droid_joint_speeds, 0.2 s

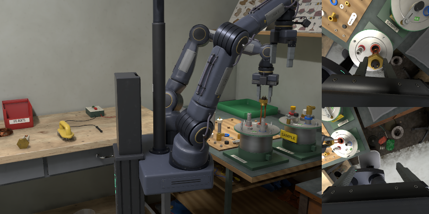R joints -18 17 16 59 -23 114 25, 413 -162 495, 0 0 -100, 0 -100 0, 110. L joints -32 31 -12 80 -13 77 74, 486 83 290, 0 0 -100, 75 -66 0, 38. Torso joints 567. Base. Camera -293 -1360 655, 19 95 -25, 98 -20 -1

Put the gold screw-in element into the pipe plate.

[0.00, 0.00, 0.00, 0.00, 0.00, 0.00, 0.00, 0.00, 0.05, 0.06, -0.01, 0.24, -0.01, -0.31, 0.02, 1.00, 0.000, 0.000, 0.000, 0.00]
